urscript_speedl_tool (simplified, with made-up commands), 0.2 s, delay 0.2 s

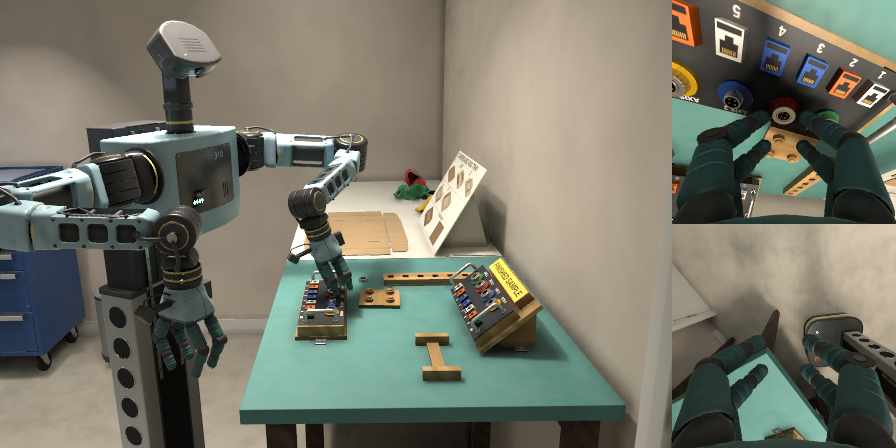R -247 450 843, 0 100 0, -85 0 53, 38, tips 18 -27 131, 19 27 131, -19 26 131, -19 -26 131. L -6 501 1301, 31 95 10, -31 0 95, 30, tips 18 23 131, 19 -23 131, -19 -22 131, -19 22 131. Base. Camera 561, -1 26 97, 100 3 0

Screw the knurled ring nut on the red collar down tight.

right: speedl(in_tool([0.000, 0.000, 0.000, 0.00, 0.00, 0.00]), a=5)
right: rq_move(169)
right: set_thumb([0.000, 0.000, 0.000])
right: set_index([0.000, 0.000, 0.000])
right: set_middle([0.000, 0.000, 0.000])
right: set_ring([0.000, 0.000, 0.000])
left: speedl(in_tool([0.007, 0.033, -0.002, -0.68, 0.00, -1.95]), a=5)
left: rq_move(186)
left: set_thumb([0.000, 0.000, 0.000])
left: set_index([0.000, 0.000, 0.000])
left: set_middle([0.000, 0.000, 0.000])
left: set_ring([0.000, 0.000, 0.000])
set_base([0.000, 0.000, 0.00])
